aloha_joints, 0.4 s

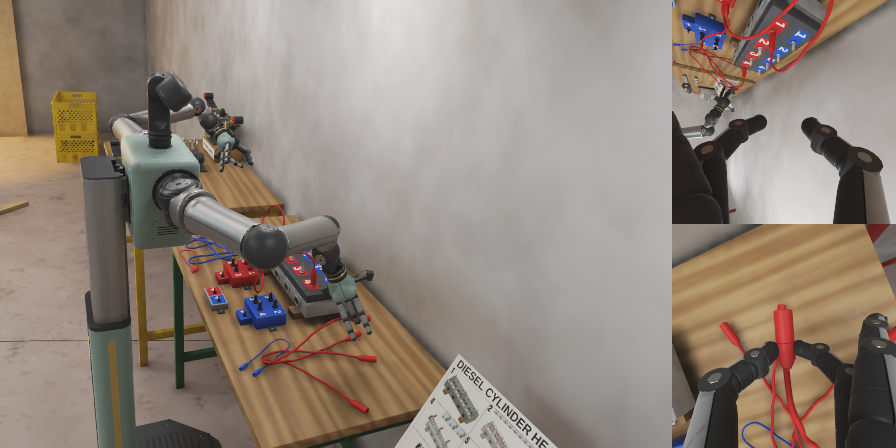R joints 104 76 -113 120 -63 -24 -122, 525 -406 167, 45 -10 -89, -31 -95 -5, 10, tips 0 -13 143, 23 83 144, 0 15 145, -23 83 144. L joints 93 106 -77 109 -62 48 -36, 432 424 378, 42 -73 -54, 87 50 0, 34, tips 0 27 145, 23 -103 129, 0 -25 147, -23 -103 129. Torso joints 829. Base. Camera -190 -1624 1026, 42 82 -38, 90 -42 9
[1.616, 1.844, -1.346, 1.901, -1.077, 0.844, -0.633, 0.27, 0.000, 0.027, 0.145, 0.023, -0.103, 0.129, 0.000, -0.025, 0.147, -0.023, -0.103, 0.129, 1.809, 1.331, -1.968, 2.092, -1.108, -0.422, -2.137, 0.08, 0.000, -0.013, 0.143, 0.023, 0.083, 0.144, 0.000, 0.015, 0.145, -0.023, 0.083, 0.144, 0.829, 0.000, 0.000, 0.000]

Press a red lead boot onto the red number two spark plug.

[1.616, 1.844, -1.345, 1.902, -1.078, 0.844, -0.633, 0.27, 0.000, 0.027, 0.145, 0.023, -0.103, 0.129, 0.000, -0.025, 0.147, -0.023, -0.103, 0.129, 2.041, 1.425, -1.852, 2.264, -1.259, -0.181, -2.094, 0.00, 0.000, 0.024, 0.117, 0.023, 0.088, 0.141, 0.000, -0.037, 0.099, -0.023, 0.088, 0.140, 0.829, 0.000, 0.000, 0.000]
